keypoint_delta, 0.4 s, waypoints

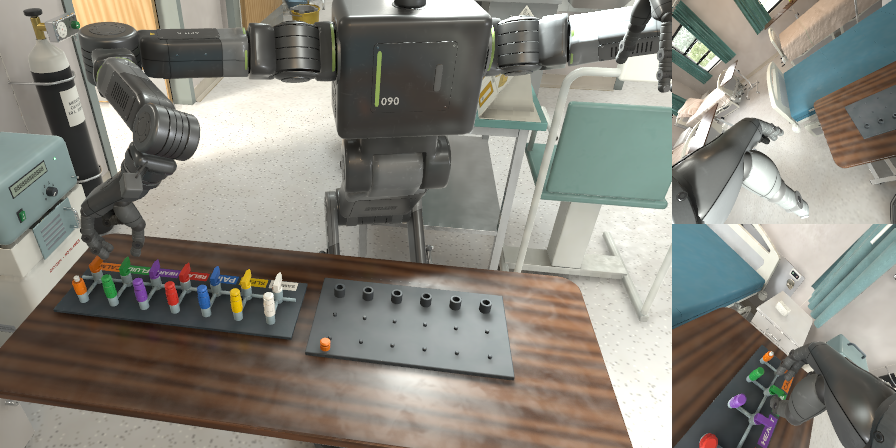R -340 512 662, 0 100 -1, -100 0 4, 31, tips 15 23 124, 24 70 125, 6 70 125, -10 41 61, -21 39 57. L 440 250 743, 0 100 0, -9 0 100, 96, tips 15 12 123, 21 -106 124, 4 -106 125, -13 -107 122, -28 -104 102. Base. Camera 1476, 0 57 82, 100 0 0

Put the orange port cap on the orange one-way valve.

R641500445504500509496500493t500500501i500501500m500500500r500498504l500500503 L501501499500499500500500500 B500500500
